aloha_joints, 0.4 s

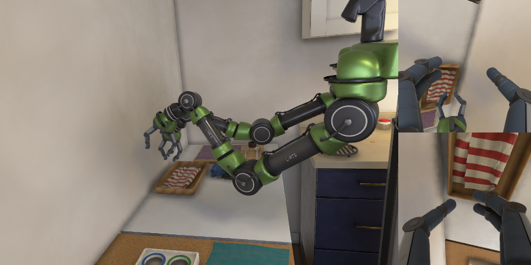R joints -13 58 54 10 -63 168, 837 -29 167, 16 7 -99, -90 -40 -17, 26, tips 0 -22 146, 12 21 147, -12 21 147. L joints -8 46 99 -22 -86 -159, 747 178 293, 37 3 -93, 86 35 36, 70, tips 0 44 146, 12 -42 146, -12 -43 147. Torso joints 507. Base. Camera 120 1038 644, 44 -86 -27, -90 -43 -9
[-0.144, 0.807, 1.730, -0.381, -1.509, -2.780, 0.55, 0.000, 0.044, 0.146, 0.012, -0.042, 0.146, -0.012, -0.043, 0.147, -0.221, 1.019, 0.935, 0.173, -1.096, 2.931, 0.21, 0.000, -0.022, 0.146, 0.012, 0.021, 0.147, -0.012, 0.021, 0.147, 0.507, 0.000, 0.000, 0.000]

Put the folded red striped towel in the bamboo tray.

[-0.144, 0.801, 1.728, -0.383, -1.504, -2.776, 0.56, 0.000, 0.045, 0.146, 0.012, -0.043, 0.146, -0.012, -0.043, 0.147, -0.221, 1.017, 0.929, 0.173, -1.088, 2.930, 0.21, 0.000, -0.022, 0.146, 0.012, 0.021, 0.147, -0.012, 0.020, 0.147, 0.498, 0.000, 0.000, 0.000]
